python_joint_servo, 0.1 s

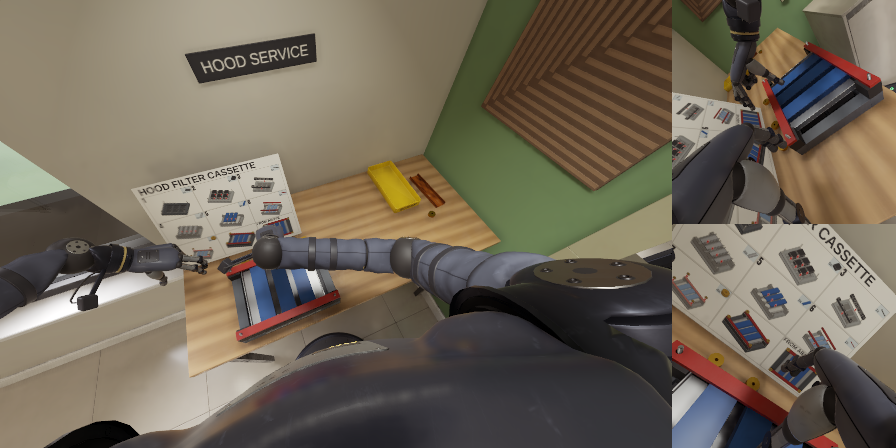R joints 34 6 -73 92 -2 -82 69, 466 79 108, 4 1 -100, 100 9 4, 93, tips 15 -8 124, 23 98 127, 6 101 126, -10 41 66, -21 39 59. L joints 69 66 -102 88 126 -48 -88, 448 321 135, 0 0 -100, -7 100 0, 91, tips 15 7 124, 23 -97 126, 6 -101 125, -10 -40 66, -21 -39 60. Torso joints 930. Base. Head -18 58. Camera 114 -20 747, 50 -17 -85, -31 -95 0
right.servo_j([0.589, 0.106, -1.269, 1.613, -0.040, -1.429, 1.208])
right.gripper.move(0.093)
right.move_thumb(0.015, -0.008, 0.124)
right.move_index(0.023, 0.098, 0.127)
right.move_middle(0.006, 0.101, 0.126)
right.move_ring(-0.010, 0.041, 0.066)
right.move_little(-0.021, 0.039, 0.059)
left.servo_j([1.201, 1.161, -1.772, 1.540, 2.200, -0.844, -1.539])
left.gripper.move(0.091)
left.move_thumb(0.015, 0.007, 0.124)
left.move_index(0.023, -0.097, 0.126)
left.move_middle(0.006, -0.101, 0.125)
left.move_ring(-0.010, -0.040, 0.066)
left.move_little(-0.021, -0.039, 0.060)
torso.move(0.930)
base.move(0.000, 0.000, 0.000)
head.move(-0.315, 1.013)

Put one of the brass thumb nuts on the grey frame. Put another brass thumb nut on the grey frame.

right.servo_j([0.608, 0.170, -1.266, 1.648, 0.033, -1.349, 1.120])
right.gripper.move(0.075)
right.move_thumb(0.015, 0.003, 0.124)
right.move_index(0.023, 0.092, 0.125)
right.move_middle(0.006, 0.090, 0.125)
left.servo_j([1.186, 1.049, -1.761, 1.477, 2.179, -0.816, -1.488])
left.gripper.move(0.072)
left.move_thumb(0.015, -0.003, 0.124)
left.move_index(0.023, -0.086, 0.126)
left.move_middle(0.006, -0.089, 0.125)
head.move(-0.318, 1.011)
